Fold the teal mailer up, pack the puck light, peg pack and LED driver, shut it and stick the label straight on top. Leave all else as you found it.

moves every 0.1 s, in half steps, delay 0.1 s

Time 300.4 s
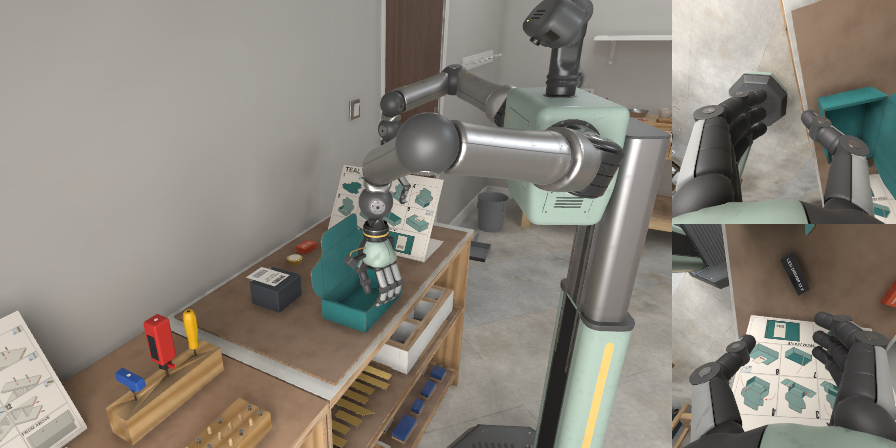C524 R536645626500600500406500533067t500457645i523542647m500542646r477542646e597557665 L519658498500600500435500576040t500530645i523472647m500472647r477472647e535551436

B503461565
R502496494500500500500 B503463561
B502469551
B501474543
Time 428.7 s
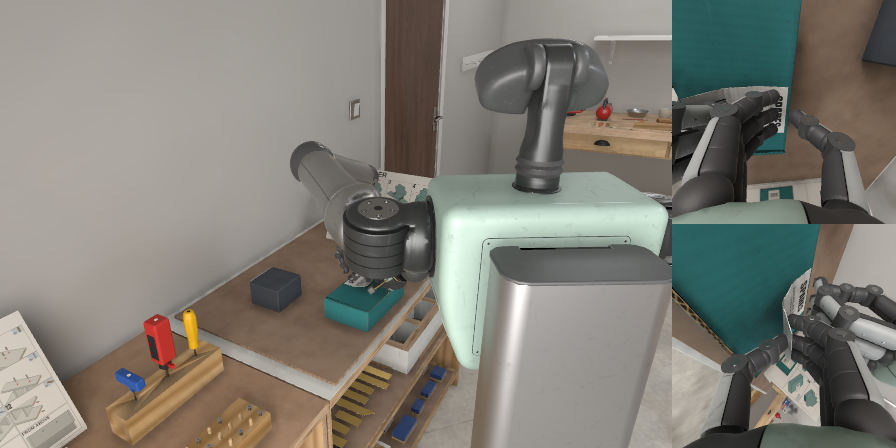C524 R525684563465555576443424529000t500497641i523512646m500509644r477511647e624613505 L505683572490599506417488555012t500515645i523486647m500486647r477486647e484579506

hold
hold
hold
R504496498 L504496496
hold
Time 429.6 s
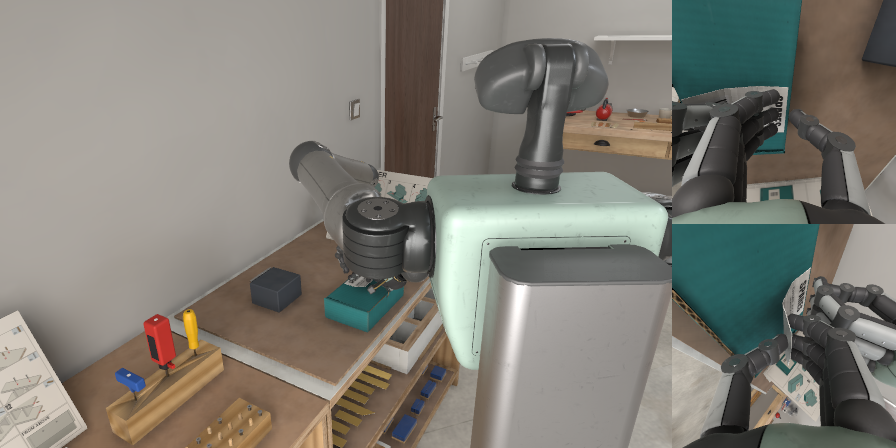C524 R525684563465555576443424529000t500497641i523512646m500509644r477511647e624613505 L505683572490599507417488555012t500515645i523486647m500486647r477486647e484578506

R508498494 L506502504
R508498494 L508502504
L508504502
L506506502
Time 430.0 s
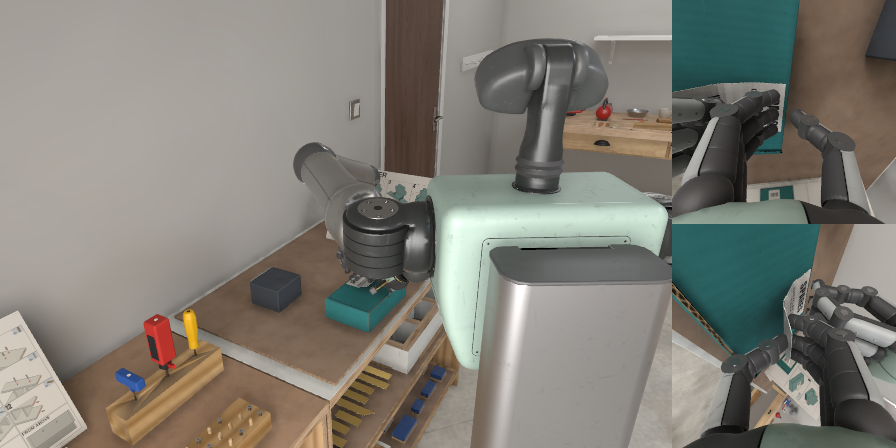C524 R526684562465555576443424529000t500497641i523512646m500509644r477511647e626612505 L507684574490599507417488555012t500515645i523486647m500486647r477486647e486579507

L502510500
L502514498
L502516498
L502516498
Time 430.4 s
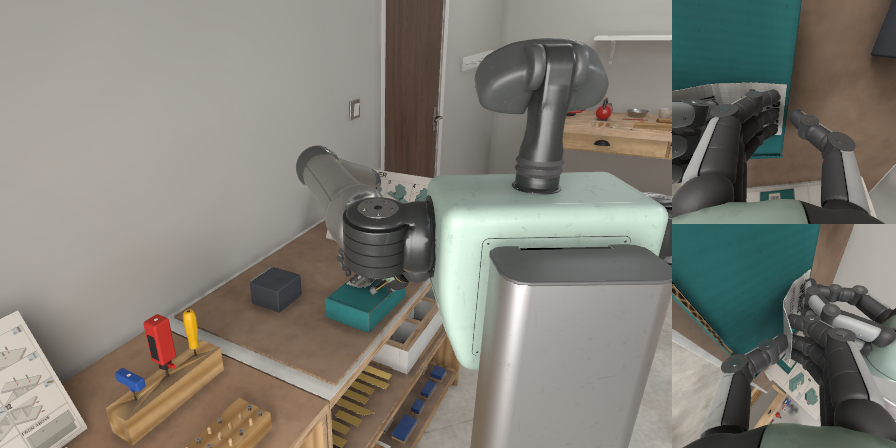C524 R526684562465555576443424529000t500497641i523512646m500509644r477511647e626612505 L507687574490599506417488555011t500515645i523486647m500486647r477486647e487581508

L502514496
hold
Li500498501m500498501r500497501
Lm500497501
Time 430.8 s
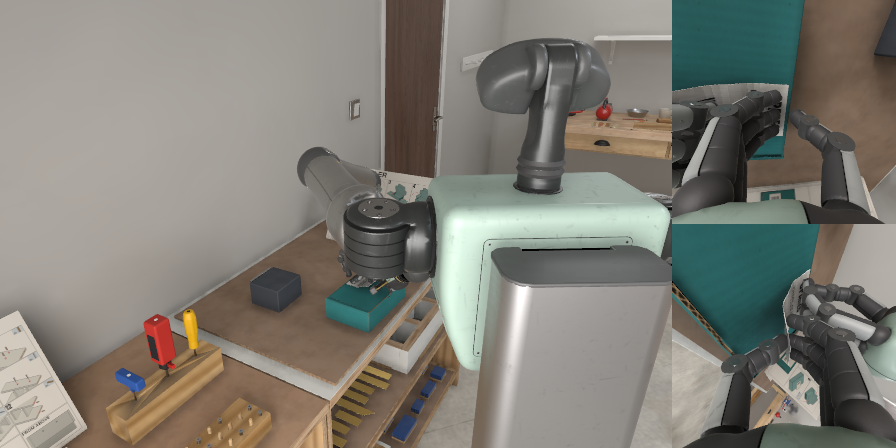C524 R526684562465555576443423529000t500497641i523512646m500509644r477511647e625613505 L507687574490599507417488555010t500515645i523488646m500488646r477488646e487582508

Rt500496501i500503500m500500499r500503500 Li500497501r500496502
Rt500481503m500508499 Lm500496502
Li500496502r500496502
Rt500482501m500509499 Lm500496502r500495502
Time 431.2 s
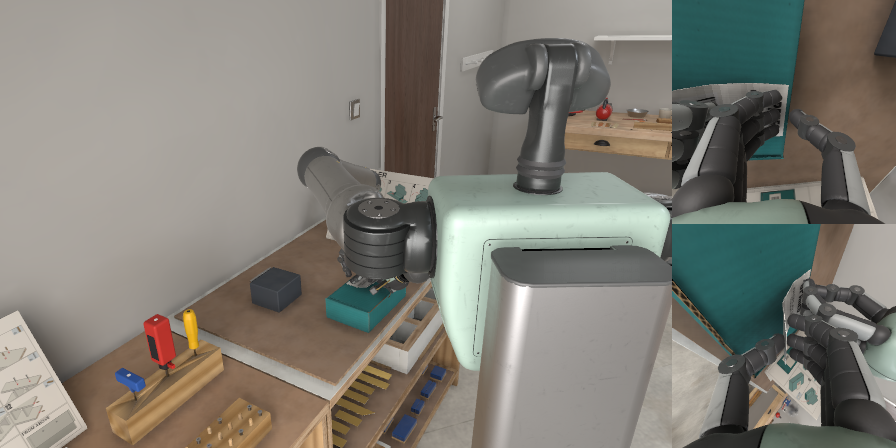C524 R526684562465555576443423529004t500490643i523514646m500512643r477513647e625613505 L507687574490599507417488555010t500515645i523487646m500488646r477488645e488582508

Rt500482500m500502501 Li500496502m500495502
Rt500483499m500498501 Li500496502r500495502
Rt500489500 Li500496502r500495503
Rt500499501 Li500496502m500495503r500495503
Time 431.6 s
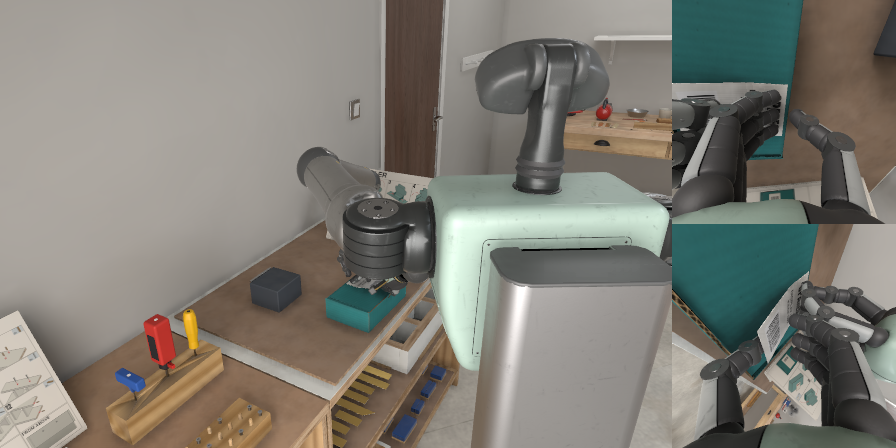C524 R525684562465555576443423529025t500473643i523514646m500516643r477514647e625613505 L507687574490599507417488555011t500515645i523487646m500487646r477487646e488582508

Rt500500501 Lr500495503
Li500496502
Lr500494502
Rt500498500 Lm500495502
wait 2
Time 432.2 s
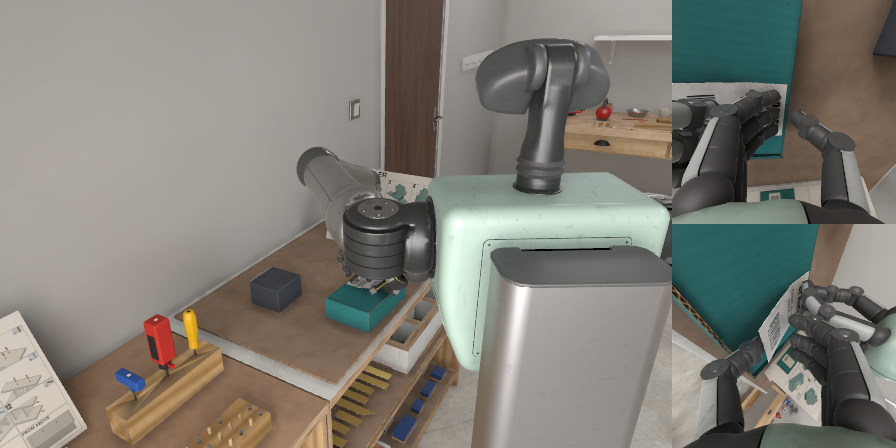C524 R526684562465555576443423529022t500474644i523514646m500514643r477514647e625613505 L507687574490599507417488555011t500515645i523486647m500486647r477487646e487582508

Lm500495502
R506498500
R512498496 Lr500494503
R518496491 Lm500494502r500493503
R524496487 Li500496502
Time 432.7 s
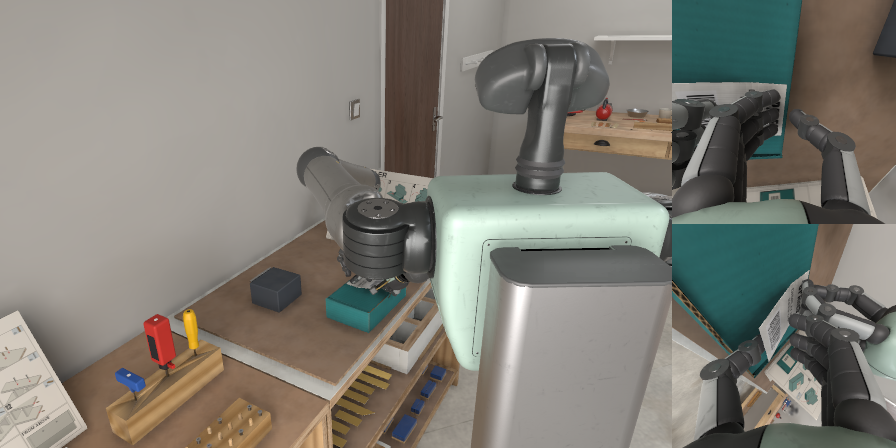C524 R527684562465555576443423529023t500473644i523514646m500514643r477514647e626612505 L507687574491599507417488555012t500515645i523486647m500486647r477486647e488582508

R524494485e518492503
R524494485m500499502e518490503
R528492483e526490503
R535490477m500499502e536494501
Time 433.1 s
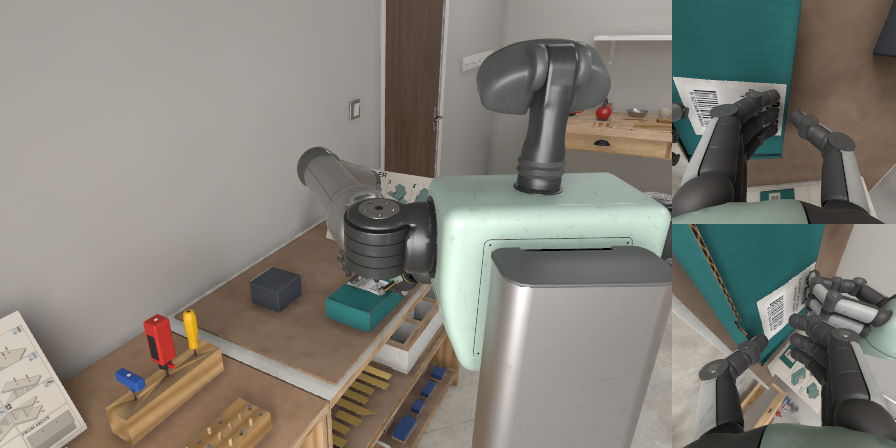C524 R532682558465555576443423529024t500472644i523514646m500514644r477514647e631611506 L507687574490599507417488555012t500515645i523486647m500486647r477486647e487582508

R543482473e544490501
R551466469m500499501e556484500 Lr500493502
R553456468e558484496 Li500496501
R533468481e540492497
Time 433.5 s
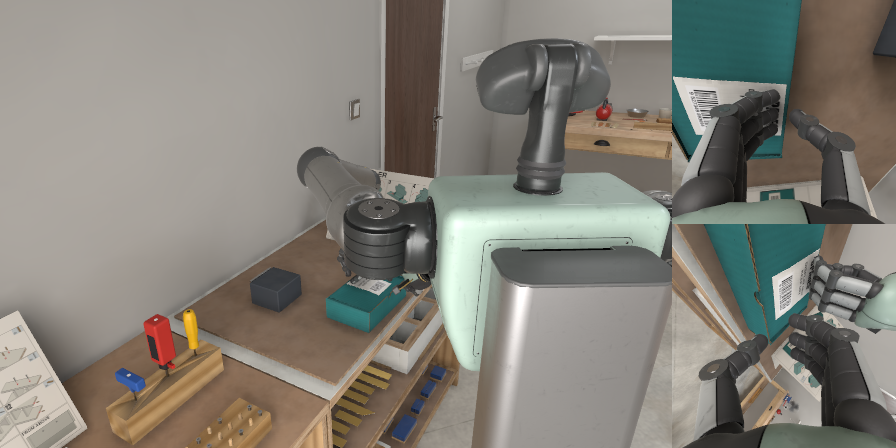C524 R542677552465555576443423529023t500472644i523514646m500513646r477514647e641608506 L507687574490599507417488555012t500515645i523486647m500486647r477486647e487582508

R512490494e512498498 Lm500495502
R500498500e500500500
Re496500500
hold
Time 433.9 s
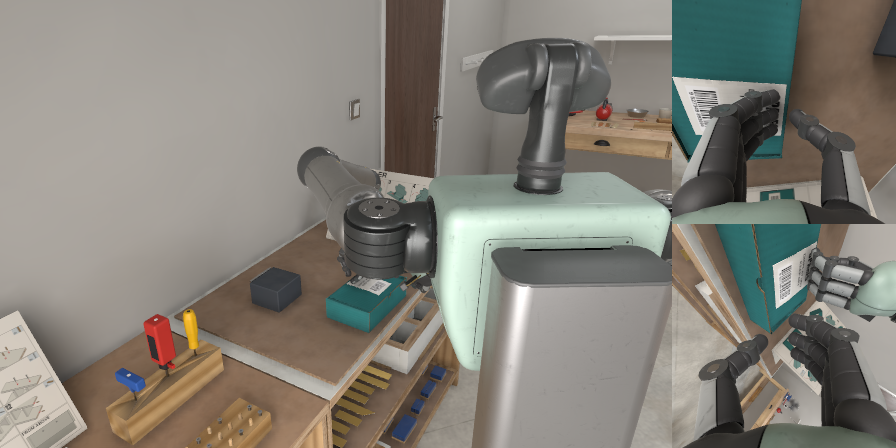C524 R545674550465555576443423529023t500472644i523514646m500513646r477514647e646607505 L507687574490599507417488555012t500515645i523486646m500486646r477486646e487582508

R504494504 L502510496
R523472525 L502498496
R543446549 L502486496
R556432558e552460495 L504478496i500499501
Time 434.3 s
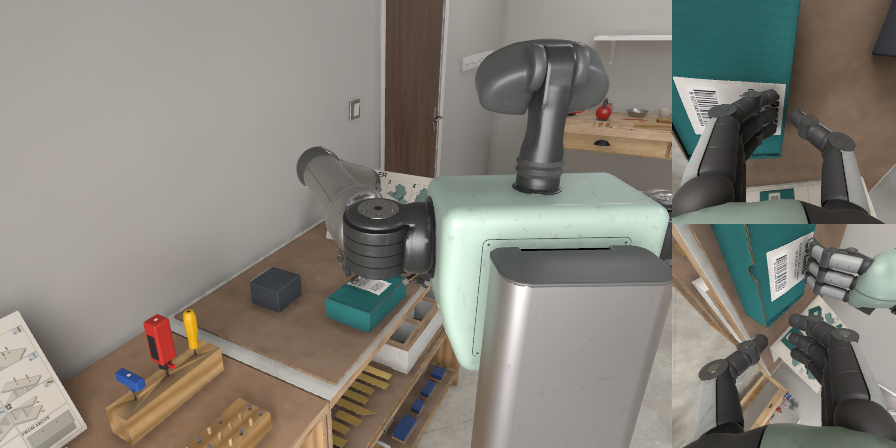C524 R548670554465555576443424529023t500472644i523514646m500513646r477514647e648606505 L507687574490599507417488555014t500515645i523483647m500483648r477483648e487582508

R554434552e546458495 L506476494i500502499m500502499r500502499
R533454531 L519484481i500503499m500504498r500505498
R510486508 L531496473i500503499r500506498
L522506483
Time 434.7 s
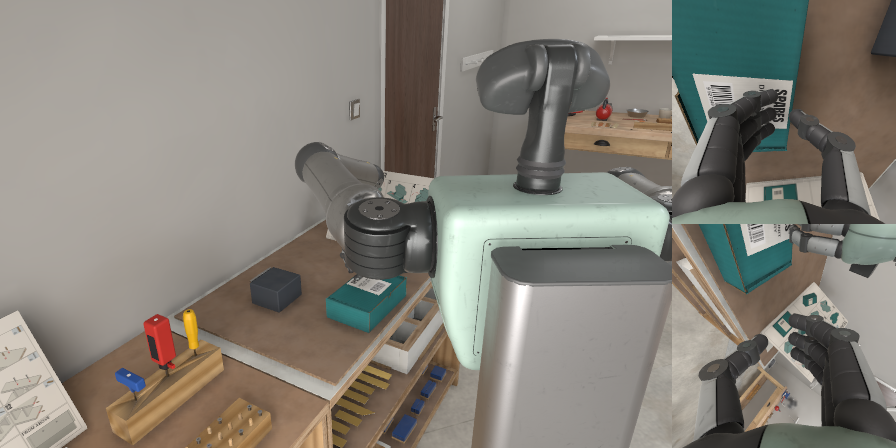C524 R556659563465555576443423529023t500472644i523514646m500513646r477514647e658598504 L510683572490599507417488555014t500515645i523484647m500484647r477483647e486579507

R500500500 L508514494
L502522498m500501500
L502524496
L502514496
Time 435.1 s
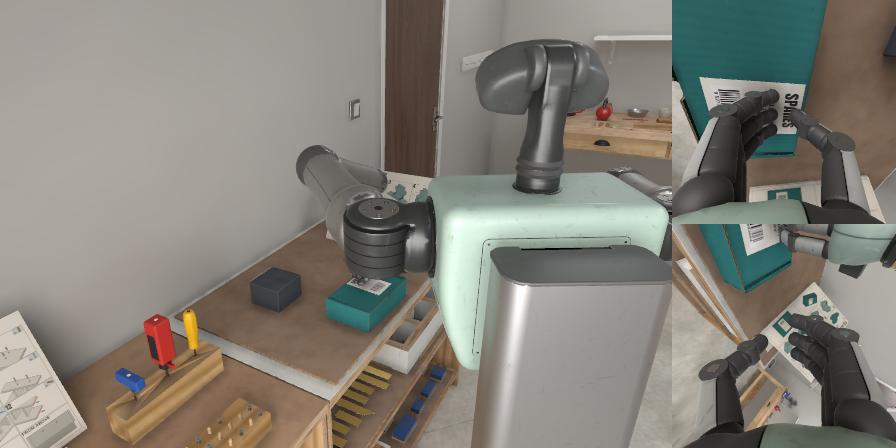C524 R556660564465555576443424529023t500472644i523514646m500513646r477514647e658598504 L512687571490599506417488555012t500515645i523486647m500486647r477486646e487581508

L500504496
L498494498
L498482498r500498501
L500474498
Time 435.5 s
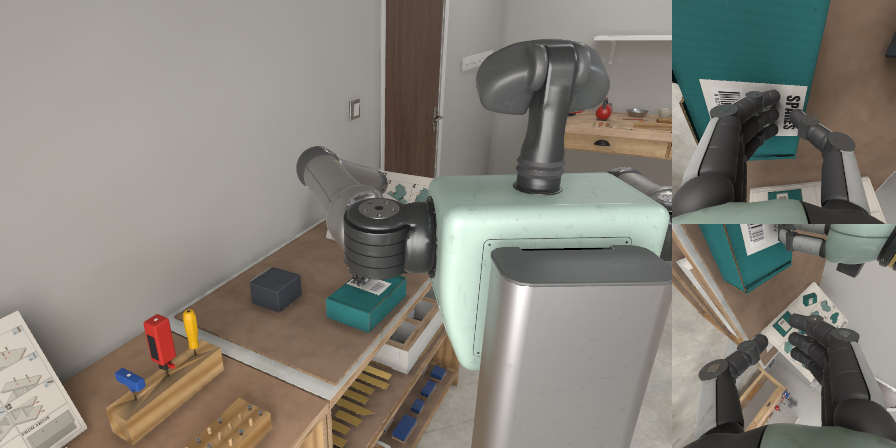C524 R556660564465555576443423530023t500472644i523514646m500513646r477514647e658598504 L512687571490599506417488555011t500516645i523486647m500486646r477487646e487582508

L506476494e508486502
L523486481e508488502
L539496473
L531506479
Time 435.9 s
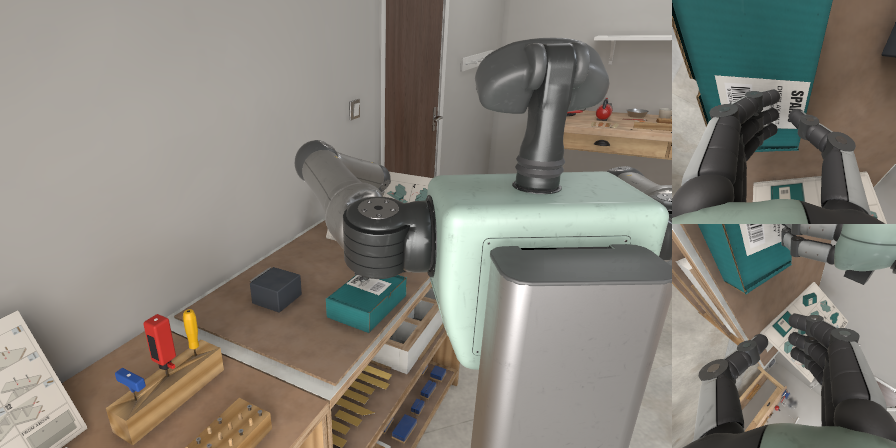C524 R556660564465555576443423529023t500472644i523514646m500513646r477514647e658598504 L515683569490599507417488555012t500516645i523486647m500486647r477486647e486578507

L512514492
L502522496
L500526496
L500516496
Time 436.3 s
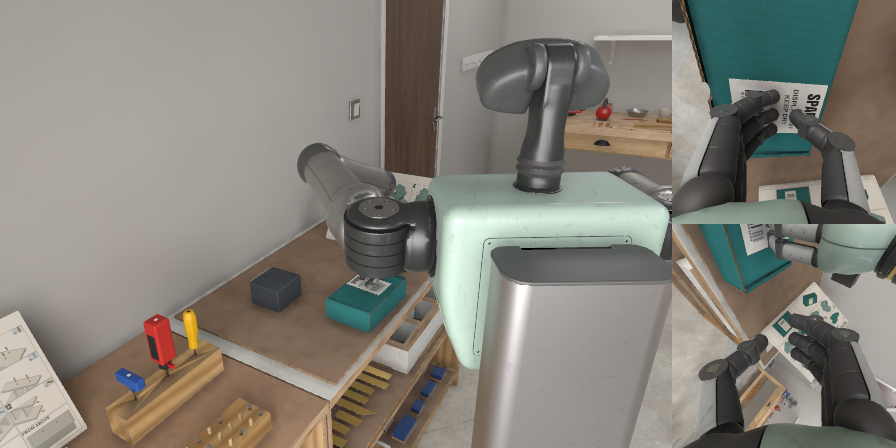C524 R556660564465555576443423530023t500472644i523514646m500513646r477514647e658598504 L518688567490599506417488555011t500516645i523487646m500487646r477487646e488581508

L500504498r500499501
L500494498
L500480498
L500474498
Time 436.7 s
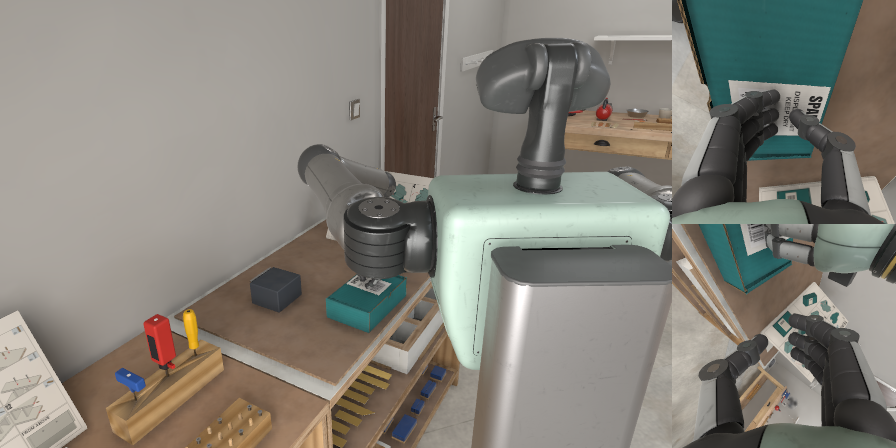C524 R556660564465555576443423530023t500472644i523514646m500513646r477514647e658598504 L518687567490599506417488555011t500516645i523486647m500486646r477486647e488581508

L504476494
L523486481
L541496471
L531506477
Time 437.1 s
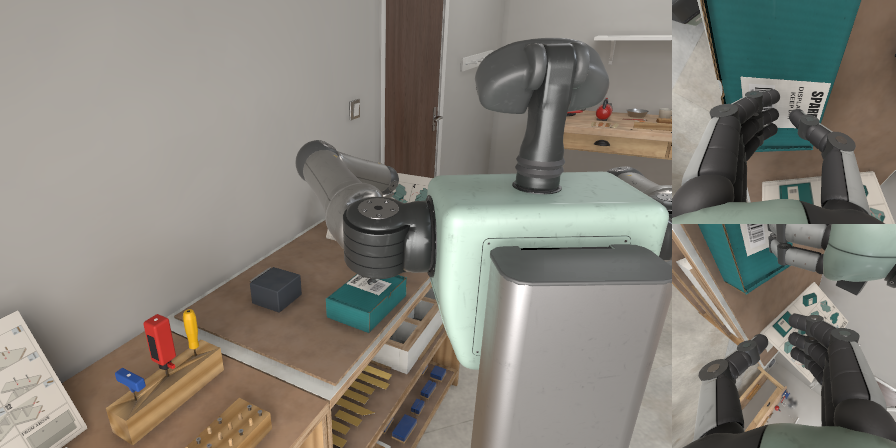C524 R556660564465555576443423529023t500472644i523514646m500513646r477514647e658598504 L521683565490599507417488555012t500516645i523486647m500486647r477486647e487578508

L514514490
L502524498
L500528498
L500518498
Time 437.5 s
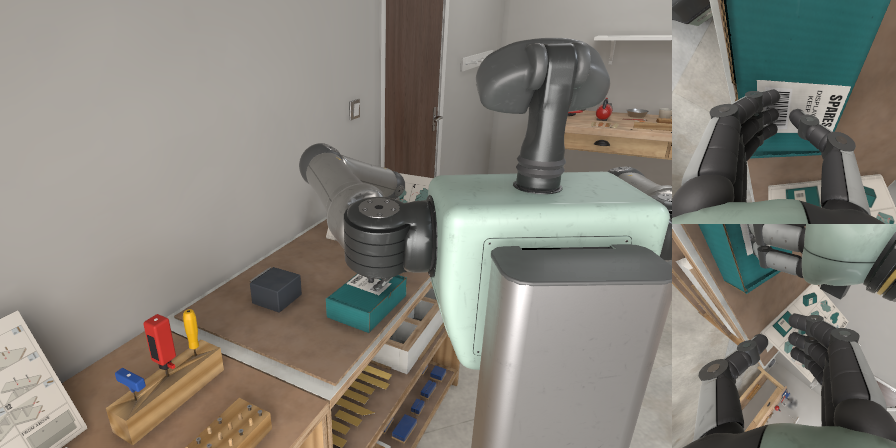C524 R556660564465555576443423529023t500472644i523514646m500513646r477514647e658598504 L524688563490599506417488555012t500516645i523486647m500486647r477486647e489580508

hold
hold
Lm500498501
Lr500497501
Li500498501
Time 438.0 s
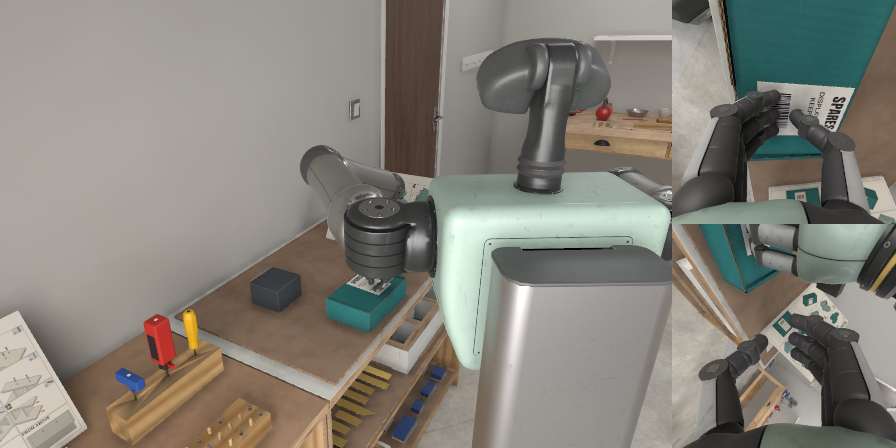C524 R556660564465555576443423529023t500472644i523514646m500513646r477514647e658598504 L524688563490599507417488555011t500516645i523487646m500487646r477488646e489582508

Lm500497501r500496501
hold
Li500498501r500496502
R498500500 Lm500497502r500496502
Li500497501
Lm500496502r500495502
hold
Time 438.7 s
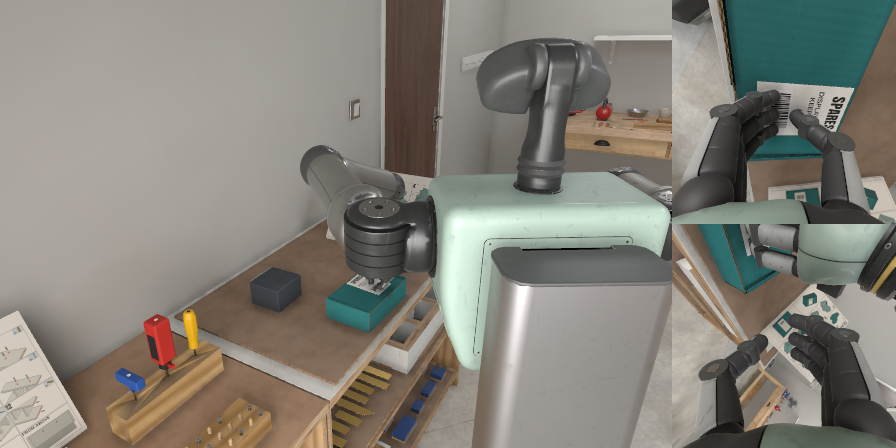C524 R556660564465555576443423529023t500472644i523514646m500513646r477514647e657598504 L524688563490599507417488555011t500516645i523486646m500487646r477487646e489582508

hold
R528488493t500502501i500510500m500512500r500511500 L498480494t500503500i500494501m500492502r500491502
R548480489t500498501i500514500m500515500r500514500 L494454488t500507500i500489501m500488501r500487502e490470494
R536484491t500494501i500516500m500517500r500516500 L487430478t500510500i500490500m500490500r500489500e476452487
R514492494t500491501i500514500m500515500r500514500 L479420461t500512500i500490500m500491499r500492499
